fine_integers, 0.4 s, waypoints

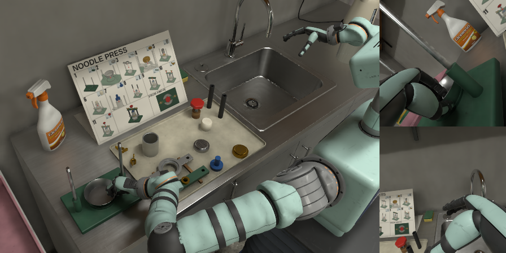R 396 -273 344, 34 73 -60, 92 -40 3, 81, tips 13 -10 103, 18 89 104, 3 90 105. L 482 433 39, 38 27 -89, -73 -51 -46, 0, tips 14 -33 103, 17 -46 104, 3 -44 104. Base. Camera -88 760 996, 47 -53 -71, -69 -72 8
39612,-27311,34368,-20439,-13571,-10468,8060,1261,-1034,10330,1783,8898,10428,339,8962,10528,48168,43340,3937,-23930,12456,-3078,0,1440,-3280,10318,1659,-4604,10365,255,-4392,10423,0,0,0

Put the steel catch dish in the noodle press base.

39670,-27307,34352,-20435,-13565,-10469,8060,1258,-1031,10331,1785,8896,10429,337,8960,10529,47457,43651,5992,-23945,12604,-3031,783,1300,-2657,10316,1511,-5309,10359,155,-5201,10413,16,-3,-3
